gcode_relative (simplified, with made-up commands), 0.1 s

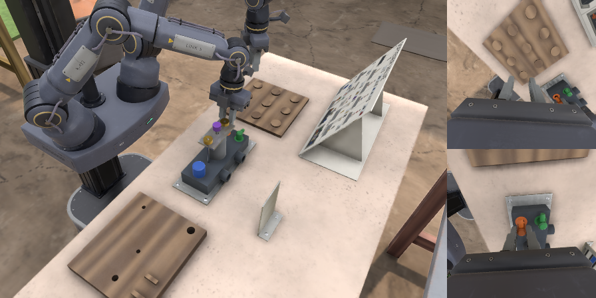R 486 85 88, 0 -18 -98, 100 2 0, 18. L 459 287 175, 0 0 -100, 72 -70 0, 31. Base. Camera 890 -570 806, -36 57 -73, 84 54 1

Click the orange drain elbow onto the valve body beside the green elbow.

T1 G91 G1 X0.0 Y0.0 Z-4.0 A0.0 B0.0 C0.0 S7.9
